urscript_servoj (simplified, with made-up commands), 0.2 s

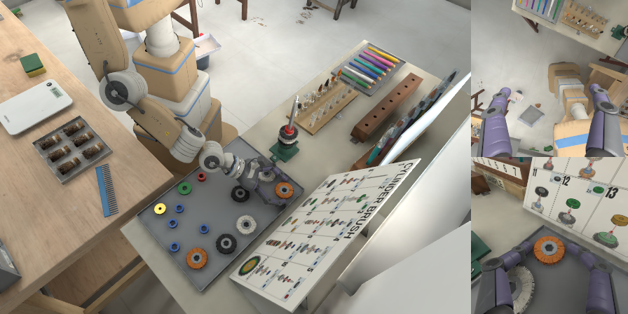R joints 28 29 -27 45 -15 3 123, 601 -389 16, 85 18 -50, 20 -98 0, 58, tips 0 -38 146, 0 37 146. L joints 148 -1 -146 66 -78 72 -137, 421 213 479, 0 0 -100, 0 -100 0, 126, tips 0 75 146, 0 -74 147. Torso joints 575. Base. Camera 622 -822 804, -20 51 -83, 93 37 1
right: servoj([0.4934, 0.5054, -0.4739, 0.7889, -0.2593, 0.0498, 2.1423])
right: rq_move(137)
right: set_thumb([0.000, -0.038, 0.146])
right: set_index([0.000, 0.037, 0.146])
left: servoj([2.5890, -0.0097, -2.5417, 1.1535, -1.3635, 1.2645, -2.3957])
left: rq_move(0)
left: set_thumb([0.000, 0.075, 0.146])
left: set_index([0.000, -0.074, 0.147])
set_torso([0.575])
set_base([0.000, 0.000, 0.0000])

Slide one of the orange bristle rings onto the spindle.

right: servoj([0.4961, 0.5060, -0.4756, 0.7887, -0.2631, 0.0435, 2.1429])
right: rq_move(141)
right: set_thumb([0.000, -0.035, 0.146])
right: set_index([0.000, 0.035, 0.147])
left: servoj([2.5887, -0.0104, -2.5425, 1.1528, -1.3633, 1.2655, -2.3957])
set_base([0.000, 0.000, 0.0002])
